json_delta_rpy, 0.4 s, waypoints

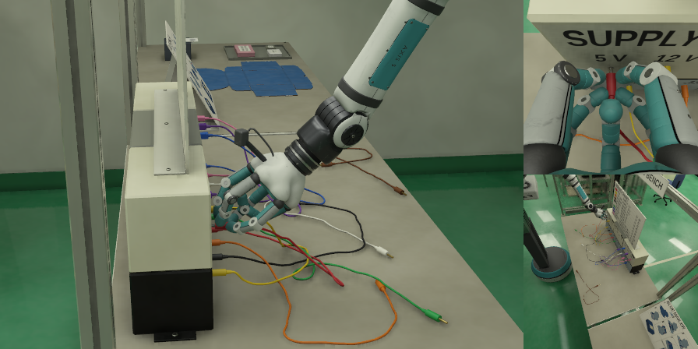R 789 -197 173, 73 0 -68, -55 -59 -59, 23, tips 0 -24 146, 23 -8 146, 8 10 143, 13 -17 93, -9 -5 141. Base. Camera 893 1022 716, -12 -93 -35, -99 13 0

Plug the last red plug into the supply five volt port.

{"arm": {"position": {"x": 2.9, "y": 0.2, "z": 1.5}, "rotation": {"roll": 0.0, "pitch": -0.1, "yaw": 0.0}, "grip": 0.05, "thumb": {"thumb_x": 0.0, "thumb_y": -0.1, "thumb_z": 0.0}, "index": {"index_x": 0.1, "index_y": 0.0, "index_z": 0.0}, "middle": {"middle_x": -9.0, "middle_y": -8.7, "middle_z": -7.9}, "ring": {"ring_x": -0.2, "ring_y": -0.2, "ring_z": 0.3}, "little": {"little_x": 8.5, "little_y": 6.4, "little_z": -6.6}}, "base": {"forward": -0.1, "left": 0.1, "turn_left": 0.0}}
